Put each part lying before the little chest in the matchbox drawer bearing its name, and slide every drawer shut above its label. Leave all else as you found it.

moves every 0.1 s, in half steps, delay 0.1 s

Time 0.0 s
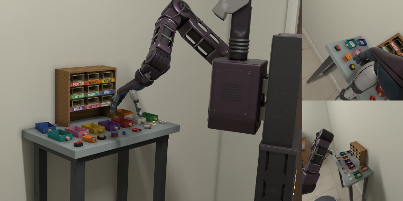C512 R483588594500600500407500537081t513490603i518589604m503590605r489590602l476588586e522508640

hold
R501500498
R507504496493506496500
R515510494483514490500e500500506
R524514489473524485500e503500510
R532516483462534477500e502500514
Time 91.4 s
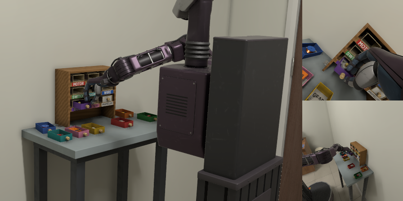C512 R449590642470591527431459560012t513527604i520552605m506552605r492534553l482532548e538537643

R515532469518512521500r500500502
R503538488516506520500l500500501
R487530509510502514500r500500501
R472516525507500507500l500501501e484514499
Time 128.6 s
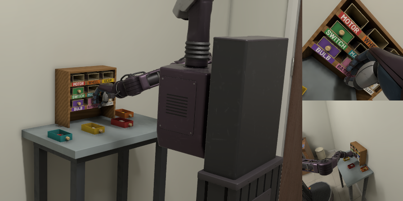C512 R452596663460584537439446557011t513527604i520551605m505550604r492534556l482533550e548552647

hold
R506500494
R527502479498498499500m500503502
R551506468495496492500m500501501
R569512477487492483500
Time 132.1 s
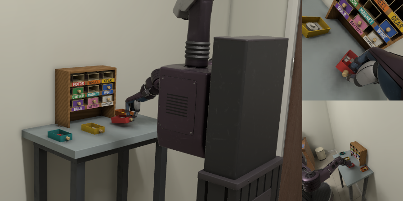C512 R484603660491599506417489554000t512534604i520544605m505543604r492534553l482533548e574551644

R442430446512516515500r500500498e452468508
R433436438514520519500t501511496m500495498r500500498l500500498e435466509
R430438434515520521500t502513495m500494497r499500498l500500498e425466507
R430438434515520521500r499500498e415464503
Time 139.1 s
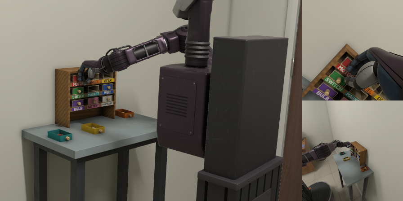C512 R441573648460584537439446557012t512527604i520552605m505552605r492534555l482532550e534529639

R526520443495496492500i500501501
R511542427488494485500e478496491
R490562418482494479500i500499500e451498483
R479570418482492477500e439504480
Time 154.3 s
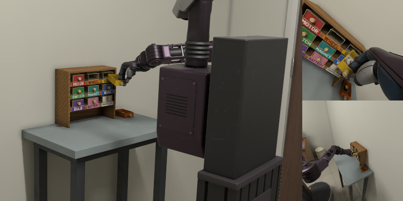C512 R476575666472592529442460571000t512534604i520545605m504542606r492535548l482534544e570539643

Rr499501499l500501499
R499500497
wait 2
R499498497502498501500
R496498500506490502500
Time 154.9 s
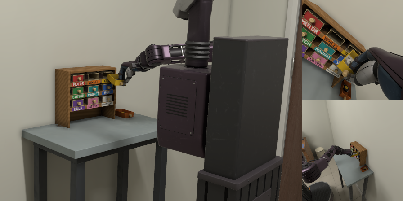C512 R476575666472591530442459570000t512534604i520545605m504542606r491535547l482535543e570539643

R494498501511482505500
R492500505510484504500
R491500504e505516503
R491500504502496501500
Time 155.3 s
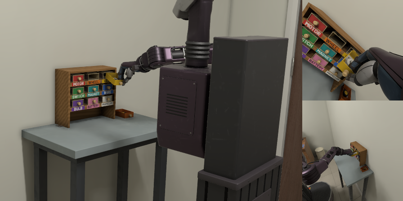C512 R475575667467589532437454562000t512534604i520545605m504542606r491535547l482535543e572542643

R494500501501496498500
R497500501499490494500
R497500501498486492500t500513494m500492495r500501500
R498498503496486491500
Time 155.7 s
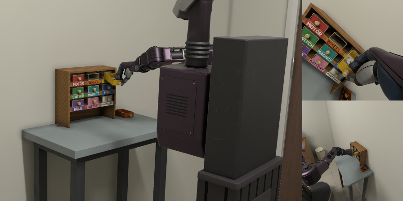C512 R474575668468590529432457559000t512534604i520545605m504542605r491536547l482535543e572542643

R498496503493488489500
R498492503491490487500
R495490504490490489500
R497488505490492489500t500514495m501494497
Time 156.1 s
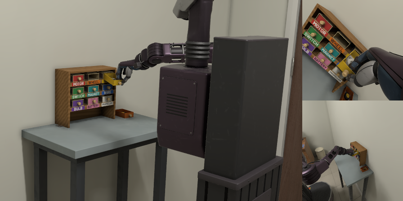C512 R474575668473593523425464556000t512534604i520545605m504541605r491536547l482535543e571540643

R496488507492494490500
R496488507494494491500
R496490507494494491500
R496490507494494491500
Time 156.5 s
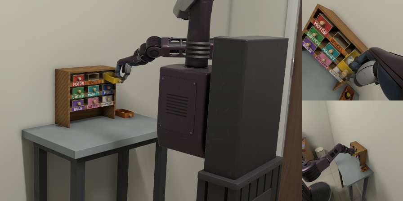C512 R473573670479596516420473554000t513534604i520545605m507542605r491536547l482535543e568537643

R497492508494494494500
R496492510496494495500
R495492508
R495494508
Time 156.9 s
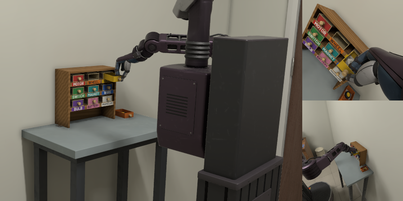C512 R473571672482598512417478552000t512534604i520545605m507542605r491536547l482535543e566536643

R495496508e491492499
R493498507500502500500
R491496506
R491498506
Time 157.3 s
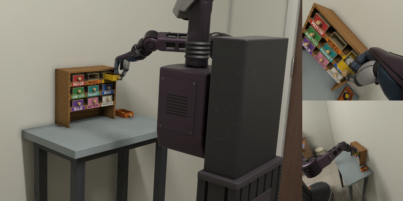C512 R471571674482598512417478552000t512534604i520545605m507542605r491536547l482535543e564535643

R491498506
R492500505
hold
R498498499
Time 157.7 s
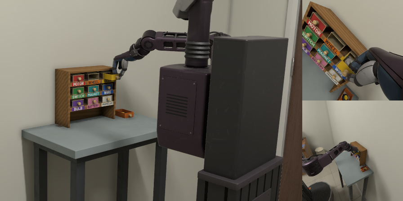C512 R470571676482598512418478552000t512534604i520545605m507542605r491536547l482535543e563535643

hold
hold
Rt500512495i499495498
R502498497t500506498i499498499m499497498
R502490497500496500500t500499500i500501500m500501500
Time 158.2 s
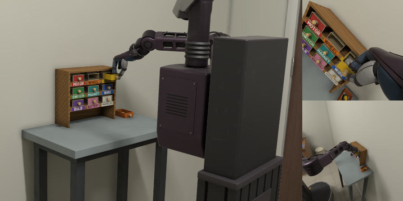C512 R470571676482598512418478552000t513534604i520545605m507542605r491536547l482535543e563535643

R504482498t500497500i500502500m500503500
R504474493505502508500t500495500i500504500m500504500
R506472487510510514500t500494500i500506500m501509499r500500501l500499501
R513480475513516517500t500496500i500504500m499507500r500498505l500498504
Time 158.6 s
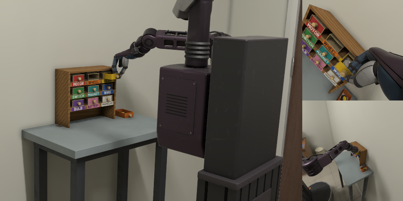C512 R471567675478596515419473553007t513529604i520550605m507548605r491536547l482535543e565534642

R521492463514520519500r500499504l500499503
R525508457516522520500r500498504
R522520457517522522500r500498503l501499503
R514532471517514522500r500499503
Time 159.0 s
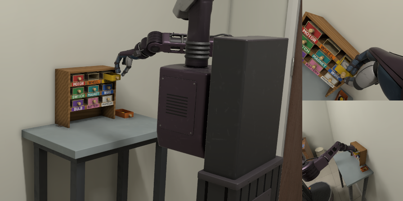C512 R474567669470591527430459559012t513527604i520552605m506552605r492534552l481534546e573539642

R503536488516506520500
R487528509511502512500r500500501l500500502e495514504
R470514526506500506500r500500501
R455502538503500502500
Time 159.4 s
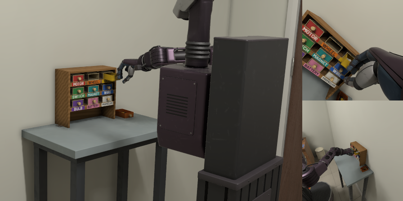C512 R473572669461584537439446558012t513527604i520552605m506552605r492533555l482533550e572542643

R450500542r500501501
R460498534
R475498520
hold
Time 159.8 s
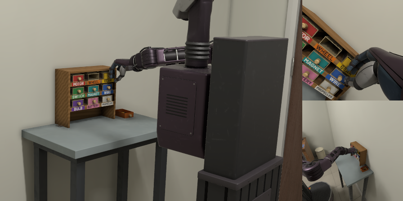C512 R465573676461584537439446557012t513527604i520552605m506552605r492534555l482533550e564541644

hold
Ri500501501m500502501
hold
hold
R520506484m500502501
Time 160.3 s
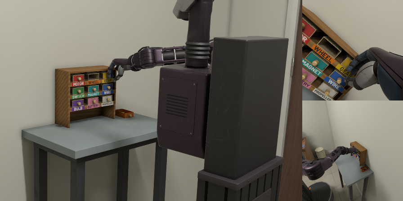C512 R465572676460584537439446557011t513527604i520551605m505551605r492534556l482533550e564541644

R539516475498498496500i501502500
R548542488492498490500i500501500
R546568510485496483500
R538588529482496479500i500499500m500499500
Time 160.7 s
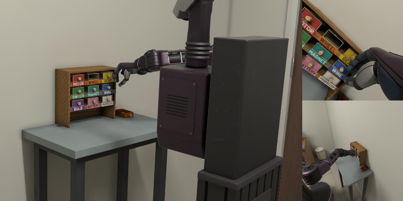C512 R473580675465588533435452559013t513527604i520552606m505552606r492534556l482533550e571545644

R536592537481496478500i500499500e511528502
R534590543482494477500e502528504
R533586552480494475500e491526506
R525572568480494475500e469508508
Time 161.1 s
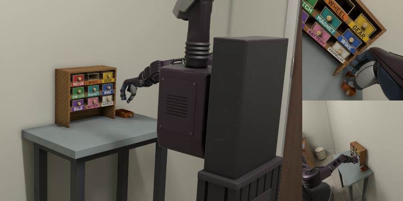C512 R482601685480597517426474562012t513527604i520551605m505551606r492534556l482533550e572550644

R518556580480496475500e450506511
R509530579482496479500e440506512
R503512563486496484500
R501500536
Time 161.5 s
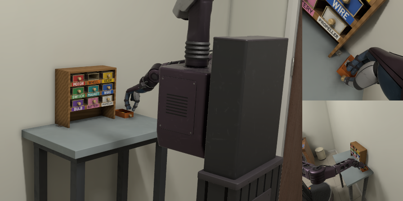C512 R484607698492599506422490562012t513527604i520551605m505551606r492534556l482533550e561551646

hold
R500498500
hold
hold
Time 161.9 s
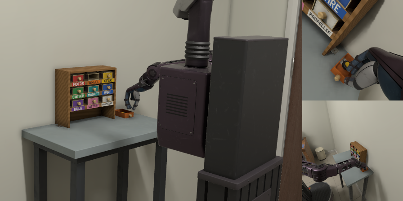C512 R484607700493600506422491562012t513527604i520551605m505551606r492534556l482533550e559551647

R502516497
R504532498500502500500
R504540498
R501534498
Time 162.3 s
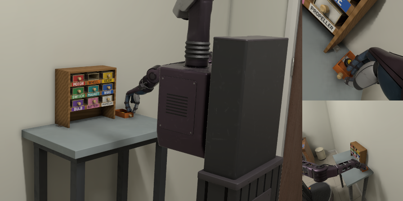C512 R484612700493600505422491562012t513527604i520551605m505551606r492534556l482533550e559553647

R499520497
hold
hold
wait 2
Rt500504501i500494500m500494500
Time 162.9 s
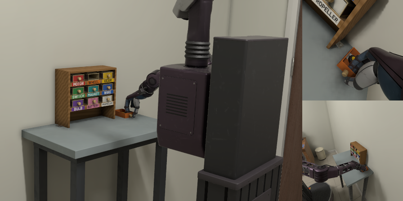C512 R484615700493600506422491562012t513527604i520551605m505551606r492534556l482533550e558554647

R500500496t500504501
Rt500505500i500494500m500494500
Rt500507499i500494499m500495499
Rt500504499i500498499m500498499
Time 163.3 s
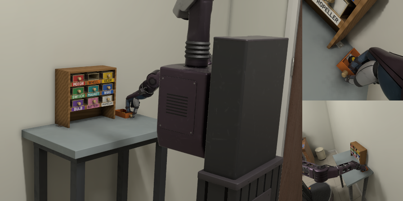C512 R484615700493600506422491562000t513532605i520544606m505544605r492534556l482533550e559554647

R501496498t501509497i499496498m500496498r500500499l500500499
R501474498t502514494i498494497m499495497r500500497l501500498
R503450495t502515494i498492497m499494497
R517436480502502501500r500500498l501500498
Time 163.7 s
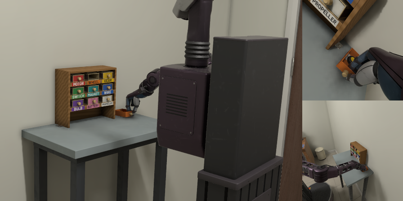C512 R484610700493600506422491562000t513534604i520545605m505543605r492534553l482533548e560553647

R537436460504504505500r500500498l501500498e570476487
R561458437506506506500r500500498e602492477
R570478419506506509500r500500498l500500498e617514468
R551480404509508513500
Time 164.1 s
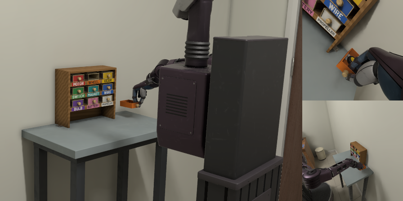C512 R495602689489599510425486565000t513534604i520544605m505543605r492534551l483533546e577551643

R519466396510510514500r500500498l500500498
R479454399509510513500
R449448409508508510500
R432444417508506510500r500501498l500501499
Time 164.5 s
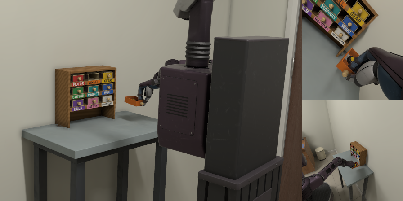C512 R491592669481596518432474568000t513534604i520544605m505543605r492534549l482533544e584553640

R428444419508508510500e441460519
R428442419507508511500e427454518
R427442421508508510500e421450516
R423444427508508510500e410448512
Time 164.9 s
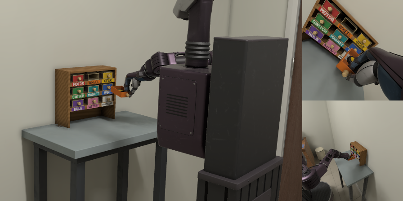C512 R479582656476594524437466570000t513534604i520544605m505543605r492534548l482534544e570544644

R420450442508508510500
R430468479506506509500
R446486513504502505500
R472498522
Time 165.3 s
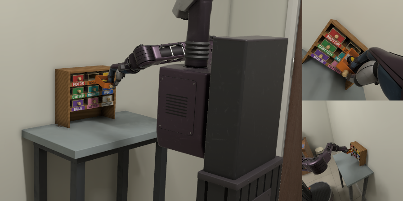C512 R464575652472592529442460571000t513534604i520544605m505543605r492534548l482534544e555538645

R489498510
hold
R499498497i497492496r500501499l500501499
hold
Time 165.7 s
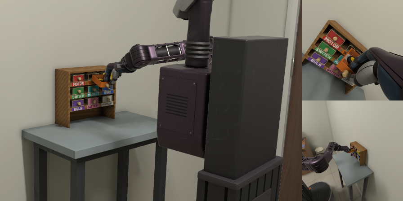C512 R463575652472591529442460571000t512534604i520544605m505543605r492535548l482534543e554538645

R498500499502500501500
R494498501502500504500
R492498502504498505500
R491498504
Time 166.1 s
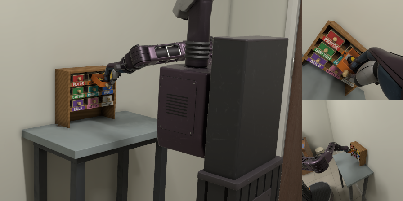C512 R462575653470591530442458570000t512534604i519544605m505543605r492535547l482535543e554539645

R492498505
R493500503501498498500
R496500500499494497500
R497500501499488494500
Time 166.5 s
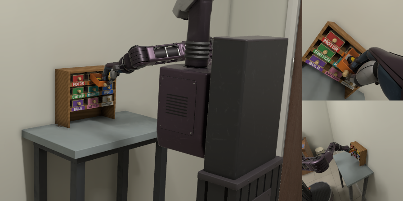C512 R461575654470591530440458568000t512534604i519544605m505543605r492535547l482535543e553539645

R498498503498484492500
R498498503495486490500
R496496502493488489500
R496490502493490489500
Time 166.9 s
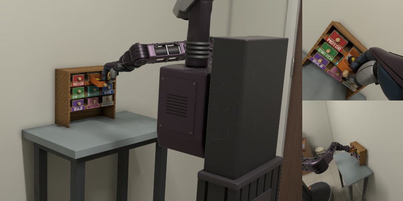C512 R461575655473593524432464564000t512534604i519544605m505543605r492535547l482535543e555538645

R498488503491492487500e500484496
R498488506490494489500e499482494
R498488506492494490500
R497488508494494491500t501513495r499501500
